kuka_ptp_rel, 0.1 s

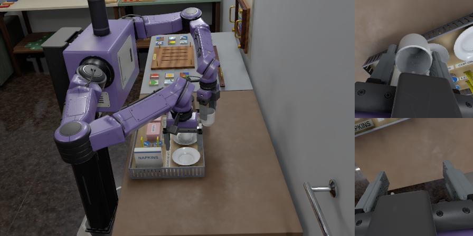R joints 63 82 119 131 -53 -114 -6, 378 -296 219, 0 3 -100, 100 3 0, 94. L joints 96 20 75 100 -59 -92 78, 442 4 156, 0 0 -100, -47 -88 0, 57. Torso joints 764. Base. Camera 512 -1193 937, -14 82 -56, 99 13 -5

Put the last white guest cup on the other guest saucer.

R: PTP_REL {A1 0.03, A2 0.68, A3 0.11, A4 -0.21, A5 0.17, A6 -0.21, A7 -0.71}
L: PTP_REL {A1 0.87, A2 -2.68, A3 0.05, A4 -0.65, A5 0.97, A6 0.17, A7 5.81}
L: GRIP(50.7)
